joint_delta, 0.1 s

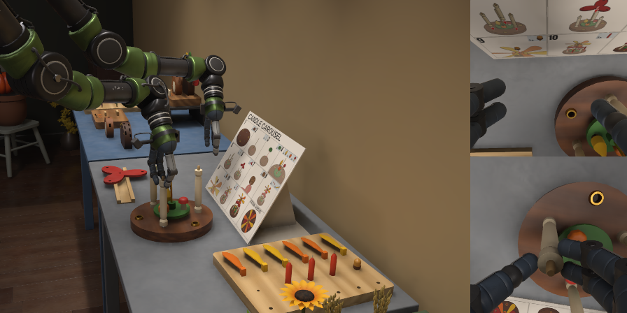R joints -52 29 52 -37 -96 -68, 456 158 165, 0 0 -100, -53 85 0, 17, tips 0 -17 144, 12 16 146, -12 17 146. L joints 27 31 52 39 -98 71, 594 402 187, 0 -3 -100, 13 -99 3, 75, tips 0 47 145, 12 -46 147, -12 -45 147. Torso joints 826. Base. Camera 539 -1180 685, 7 95 -32, 100 -7 3

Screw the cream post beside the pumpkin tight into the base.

R497428615473643254501t500500500i500501500m500502500 L500499503500499501501t500501500 B500500500
